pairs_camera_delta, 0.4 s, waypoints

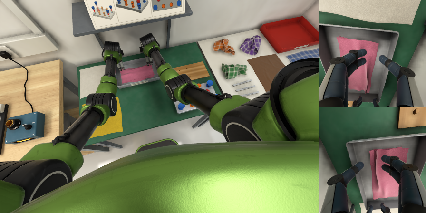R -84 -338 951, 0 37 93, 26 90 -36, 41, tips 0 -30 146, 12 28 147, -12 28 147. L -275 -293 933, 0 37 93, -26 -90 36, 28, tips 0 23 146, 12 -22 147, -12 -22 146. Base. Head -15 69. Camera 1630, 0 -36 -93

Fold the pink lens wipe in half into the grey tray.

R: position x=-4 y=+22 z=+1 grip=+15 thumb thumb_x=+0 thumb_y=-7 thumb_z=+0 index index_x=+0 index_y=+8 index_z=+0 middle middle_x=+0 middle_y=+8 middle_z=+0 | L: position x=+0 y=+0 z=+0 grip=-1 thumb thumb_x=+0 thumb_y=+0 thumb_z=+0 index index_x=+0 index_y=-1 index_z=+0 middle middle_x=+0 middle_y=+0 middle_z=+0
